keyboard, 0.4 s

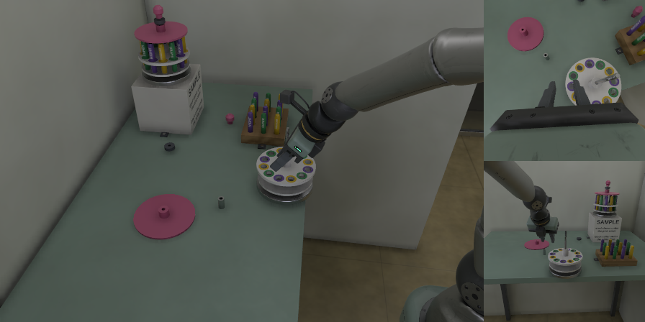R 78 621 779, -50 84 23, 42 0 91, 34. Base. Camera 767, -1 62 78, 100 2 0

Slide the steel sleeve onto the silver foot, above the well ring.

> a82 f37 s8 k4 e1 l9
